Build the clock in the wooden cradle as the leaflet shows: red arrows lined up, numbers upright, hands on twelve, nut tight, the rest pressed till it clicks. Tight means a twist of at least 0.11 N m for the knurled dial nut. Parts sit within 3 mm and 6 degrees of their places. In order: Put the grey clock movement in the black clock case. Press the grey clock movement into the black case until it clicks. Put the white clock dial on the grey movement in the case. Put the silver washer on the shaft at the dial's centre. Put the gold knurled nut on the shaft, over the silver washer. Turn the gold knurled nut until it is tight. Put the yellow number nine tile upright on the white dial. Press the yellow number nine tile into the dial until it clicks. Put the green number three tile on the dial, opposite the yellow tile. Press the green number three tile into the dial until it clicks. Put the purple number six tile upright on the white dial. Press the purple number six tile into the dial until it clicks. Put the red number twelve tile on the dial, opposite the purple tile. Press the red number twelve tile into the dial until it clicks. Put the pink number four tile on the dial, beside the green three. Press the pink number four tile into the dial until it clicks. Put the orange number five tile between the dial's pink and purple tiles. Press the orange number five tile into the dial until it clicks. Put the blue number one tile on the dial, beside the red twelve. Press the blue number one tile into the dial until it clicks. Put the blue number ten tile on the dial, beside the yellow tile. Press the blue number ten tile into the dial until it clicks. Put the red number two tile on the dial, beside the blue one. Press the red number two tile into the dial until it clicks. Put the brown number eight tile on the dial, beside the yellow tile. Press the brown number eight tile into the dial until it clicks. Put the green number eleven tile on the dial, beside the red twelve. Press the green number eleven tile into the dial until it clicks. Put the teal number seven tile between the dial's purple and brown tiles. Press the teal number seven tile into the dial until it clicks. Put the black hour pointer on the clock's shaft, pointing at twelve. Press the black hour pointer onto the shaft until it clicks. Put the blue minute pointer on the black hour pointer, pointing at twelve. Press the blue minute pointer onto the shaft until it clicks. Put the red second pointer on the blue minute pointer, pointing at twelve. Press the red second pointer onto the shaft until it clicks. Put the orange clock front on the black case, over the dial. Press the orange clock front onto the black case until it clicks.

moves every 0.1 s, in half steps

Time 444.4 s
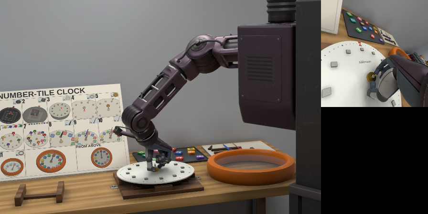C510 R492610634500600500562500579008t513524590i515553591m506537556r492533551l482533546e529524624

R500502500500492500500t501506498i501494498m500500499r500500499l500500499
R500502500500482500500t500500499i500499500m500500502r500500501l500500501
R501502503500454500500t500498500i500502500m500500502e519496526
R501502503500418500500t499495501i499504500e547508558
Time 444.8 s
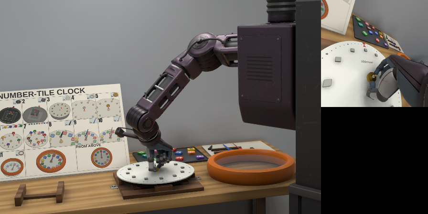C510 R492610634500600500543500590010t513523590i515554591m506537557r492533551l482533546e530523626

R499500502500396500500t499496500
R498498499499394502500t500498500
R500498496500420500500i500502500m500500501r500500501l501500501e534482536
R500498496500462500500m500500503r500500502
